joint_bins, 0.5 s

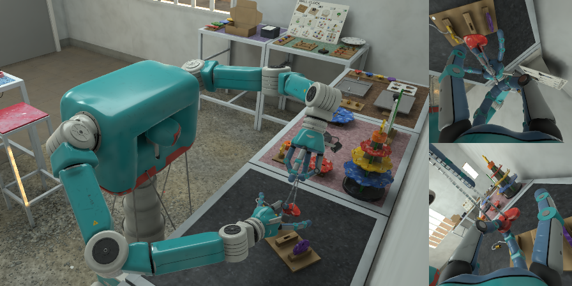R joints 55 36 -49 82 133 -33 106, 563 -3 132, 21 97 -11, -2 -11 -99, 0, tips 0 -6 122, 75 0 122, 0 8 123, -83 0 119. L joints 100 29 -64 56 -69 77 52, 584 -9 253, 4 -54 -84, 100 6 0, 0, tips 0 3 112, 75 0 122, 0 -5 113, -75 0 122. Torso joints 337. Base. Camera 796 -757 817, -45 72 -53, 84 55 3

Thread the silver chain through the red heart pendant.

132 131 127 132 126 130 136 0 128 128 128 128 128 128 128 128 128 128 128 128 128 128 128 128 128 128 128 1 128 128 128 128 128 128 128 128 128 128 128 128 127 128 128 128
